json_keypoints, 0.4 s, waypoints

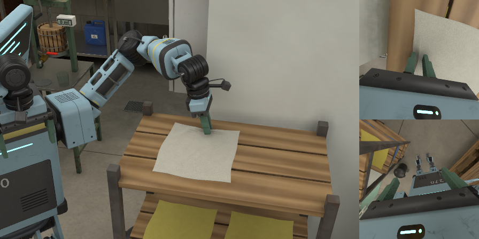R 296 37 1424, -1 0 -100, 0 -100 0, 110. L 350 569 1315, 18 17 -97, 70 -72 0, 18. Camera 1260 -143 2078, -70 47 -54, 55 84 1
{"right": {"points": [296.9, 36.7, 1543.8, 296.3, 101.8, 1423.9, 296.3, -28.2, 1423.8]}, "left": {"points": [328.0, 548.4, 1431.4, 363.4, 555.7, 1315.5, 336.8, 583.0, 1315.3]}}

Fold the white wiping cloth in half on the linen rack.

{"right": {"points": [297.2, 37.0, 1544.1, 296.5, 102.1, 1424.1, 296.6, -27.9, 1424.0]}, "left": {"points": [332.3, 545.0, 1429.4, 362.9, 557.6, 1313.5, 346.3, 574.7, 1313.4]}}
